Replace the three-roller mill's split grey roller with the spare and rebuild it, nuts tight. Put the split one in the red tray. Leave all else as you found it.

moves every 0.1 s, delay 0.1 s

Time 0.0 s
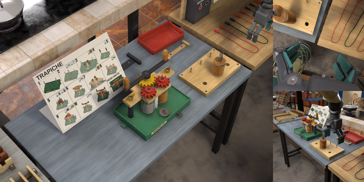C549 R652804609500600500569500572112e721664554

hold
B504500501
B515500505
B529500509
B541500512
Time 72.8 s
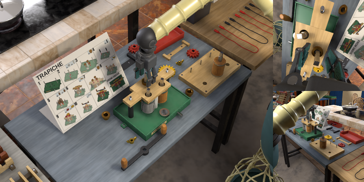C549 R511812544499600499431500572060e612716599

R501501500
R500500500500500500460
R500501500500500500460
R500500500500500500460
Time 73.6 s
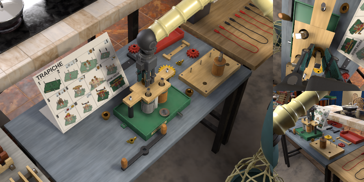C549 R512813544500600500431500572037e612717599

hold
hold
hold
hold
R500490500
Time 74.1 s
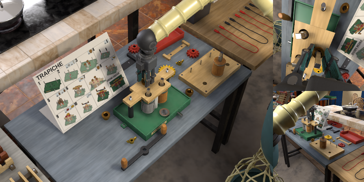C549 R512813544500600500431500572037e612717599

R500477499
R500463499e508486498
R500454500e510484498
R500449501e511481496
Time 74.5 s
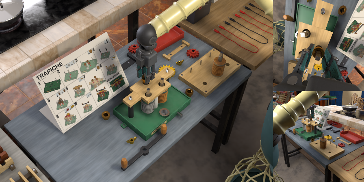C549 R512804543500600500431500572037e614713598

R501451502e511482496
R503470517e513490505
R505494533e514501516
R506514543e514510523
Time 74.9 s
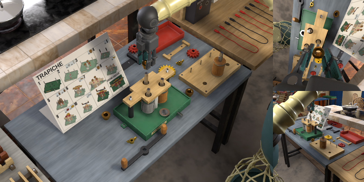C549 R513785546500600500431500572037e619706598

R507525544e513514524
R507529542e512516524
R506529542e511516522
R507529543e512516521
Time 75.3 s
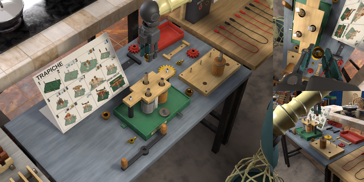C549 R516794565500600499431500572037e625712609

R507529543e512518521
R507528542e512518520
R507529542e511517518
R506529542e511517517
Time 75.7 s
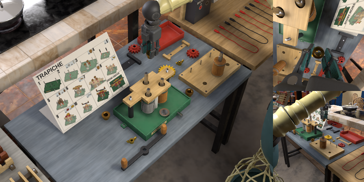C549 R519808585500600499431501572037e631720618

R506529543e510519517
R507529542e510519516
R507530540e508519514
R505536532e503521511
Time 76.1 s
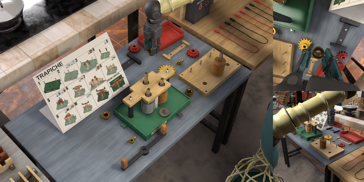C549 R522821603500600499431501572037e635728626

R503542522e500523509
R502543512e496522506
R501538505e494519503
R500528501e495514501
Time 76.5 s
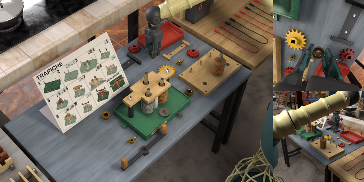C549 R524839614500600499431501572037e635738630

R500517499500500501523e497509501
R501507499
hold
hold
